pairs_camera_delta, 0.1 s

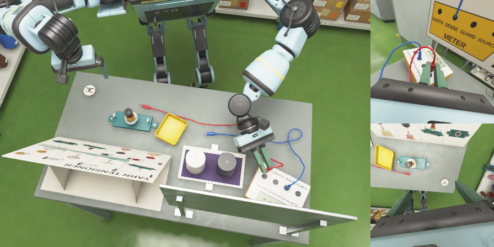R -302 -141 967, 3 38 92, -99 15 -3, 110. L 248 135 979, 39 92 0, -91 39 -12, 10. Camera 1080, -3 -38 -92

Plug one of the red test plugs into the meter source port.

R: position x=+0 y=+0 z=+0 | L: position x=+3 y=+9 z=+6 rotation rx=-0.4 ry=+0.6 rz=+0.3 grip=-10
